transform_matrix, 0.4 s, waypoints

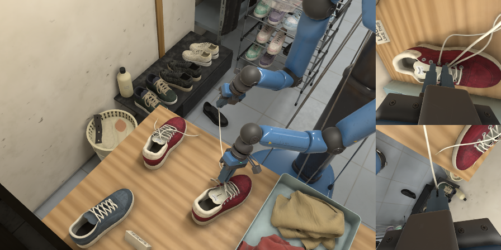R 409 -294 979, 25 -35 -90, 83 -40 39, 2. L 595 -28 930, 46 6 -89, -88 14 -45, 12. Base. Camera 1045 342 2039, -35 -47 -81, -82 57 2
right matrix: 0.498 0.830 0.251 0.409 0.845 -0.401 -0.353 -0.294 -0.192 0.388 -0.901 0.979; gripper: 0.002
left matrix: -0.098 -0.884 0.457 0.595 -0.989 0.138 0.055 -0.028 -0.112 -0.447 -0.888 0.930; gripper: 0.012
base: 0.000 0.000 0.000

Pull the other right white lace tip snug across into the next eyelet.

right matrix: 0.498 0.830 0.251 0.409 0.845 -0.401 -0.353 -0.294 -0.192 0.388 -0.901 0.980; gripper: 0.000
left matrix: -0.097 -0.884 0.457 0.620 -0.989 0.137 0.055 -0.009 -0.111 -0.447 -0.888 0.930
